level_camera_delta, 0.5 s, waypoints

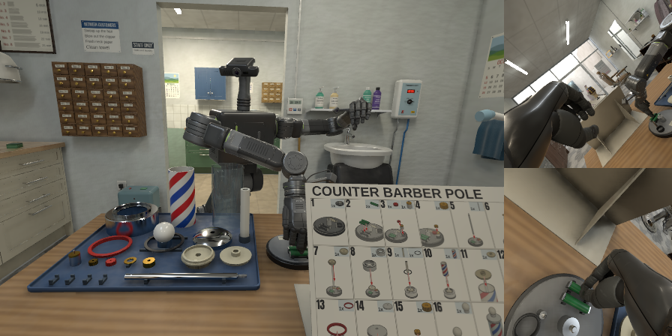R 138 347 591, 0 99 14, 3 14 -99, 0, tips 14 40 125, 17 50 125, 6 44 66, -10 42 58, -21 40 53. L 389 32 941, -24 71 -66, 36 69 62, 16, tips 15 -31 124, 21 -62 125, 4 -62 126, -12 -62 122, -28 -65 109. Base. Camera 397, 0 22 98, 100 -2 0

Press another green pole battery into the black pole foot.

R499496501500500500513t501489499i498519501m500500508r500499508l500499506 L500500500500500500501t500500500i500499500m500500500r500500500l500500500 B500500500
